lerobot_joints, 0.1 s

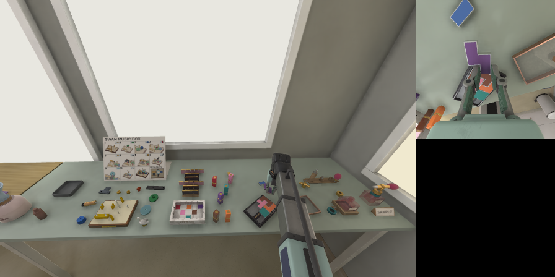R joints -19 97 108 100 0 -96 7, 677 220 67, 1 0 -100, 22 -98 0, 21. Torso joints 526. Base. Camera 30 220 740, 71 48 -51, 56 -83 0
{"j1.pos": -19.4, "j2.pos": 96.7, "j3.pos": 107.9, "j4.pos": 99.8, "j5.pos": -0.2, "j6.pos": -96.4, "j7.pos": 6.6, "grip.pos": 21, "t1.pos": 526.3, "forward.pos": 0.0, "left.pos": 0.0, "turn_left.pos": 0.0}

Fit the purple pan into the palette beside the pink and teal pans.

{"j1.pos": -23.0, "j2.pos": 97.1, "j3.pos": 79.5, "j4.pos": 71.6, "j5.pos": 0.0, "j6.pos": -96.9, "j7.pos": 25.8, "grip.pos": 17, "t1.pos": 526.3, "forward.pos": -0.1, "left.pos": 0.2, "turn_left.pos": 0.0}
